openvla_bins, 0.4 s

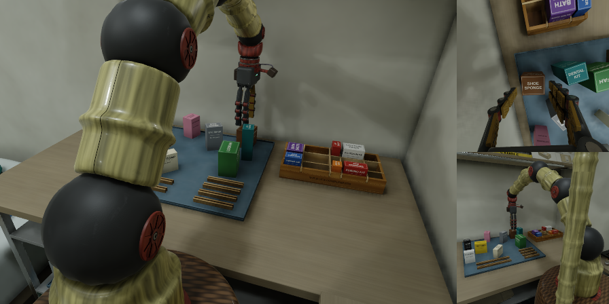R 65 -123 1041, -1 87 48, -42 44 -80, 75. Base. Camera 515, 1 -87 -49

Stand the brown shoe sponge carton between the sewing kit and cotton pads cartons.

129 128 128 128 128 128 145 128 128 128
